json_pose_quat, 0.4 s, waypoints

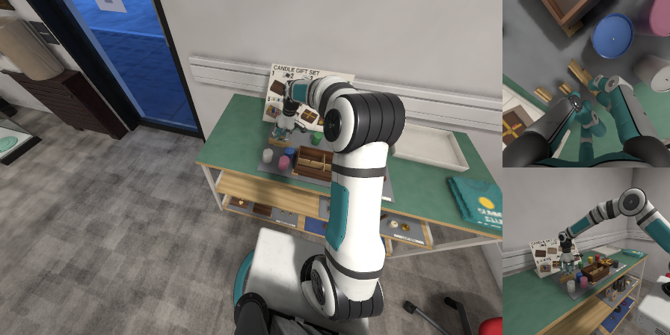R 636 213 78, 0 0 -100, 0 100 0, 36, tips 0 29 100, 17 -6 146, 15 20 147, -14 20 147, -17 -6 146. Base. Camera 11 207 697, 54 15 -83, 27 -96 0
{"arm": {"position": [0.636, 0.213, 0.078], "rotation": [0.001, 0.002, 1.000, 0.001], "gripper": 0.036, "thumb": [0.000, 0.029, 0.100], "index": [0.017, -0.006, 0.146], "middle": [0.015, 0.020, 0.147], "ring": [-0.014, 0.020, 0.147], "little": [-0.017, -0.006, 0.146]}, "base": [0.000, 0.000, 0.000]}

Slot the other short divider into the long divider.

{"arm": {"position": [0.636, 0.213, 0.054], "rotation": [0.001, 0.006, 1.000, 0.000], "thumb": [0.000, 0.028, 0.101], "index": [0.017, -0.006, 0.147], "middle": [0.015, 0.021, 0.146]}}
